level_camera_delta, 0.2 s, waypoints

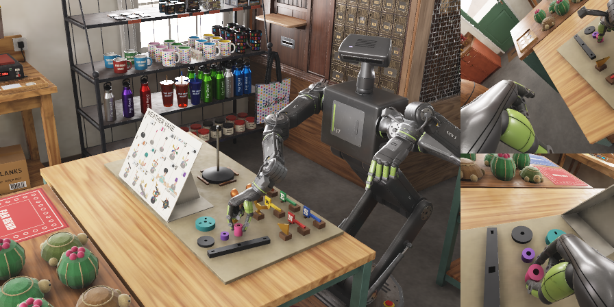R 25 963 1480, -8 93 -36, -98 0 20, 11, tips 15 28 124, 16 63 125, 6 44 72, -10 40 63, -21 40 57. L 446 736 1374, 0 100 0, 83 0 56, 72, tips 15 12 123, 15 -106 124, 6 -43 74, -10 -40 66, -22 -39 60. Base. Camera 1008, 0 42 91, 100 0 0

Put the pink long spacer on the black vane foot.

R500483501500500500489t502520494i502482494m500500497r500500497l501501498 L500500500500500500499t500500500i500500500m500500501r500500500l500500500 B500500500
